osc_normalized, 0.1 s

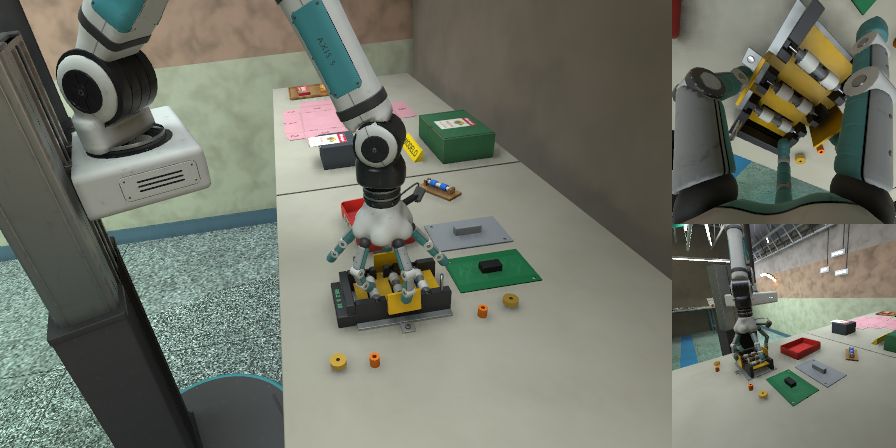R 389 -307 68, 0 0 -100, -61 -79 0, 103, tips 0 -65 147, 103 -33 138, 39 59 146, -25 34 145, -103 -33 138. Base. Camera 63 -825 555, 36 77 -52, 88 -47 -9

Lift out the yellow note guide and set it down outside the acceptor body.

[-0.002, -0.001, 0.026, 0.002, 0.000, -0.004, -0.09, 0.000, 0.000, 0.000, 0.000, 0.000, 0.000, 0.001, -0.008, 0.001, 0.000, 0.000, 0.000, 0.000, 0.000, 0.000, 0.000, 0.000, 0.000]
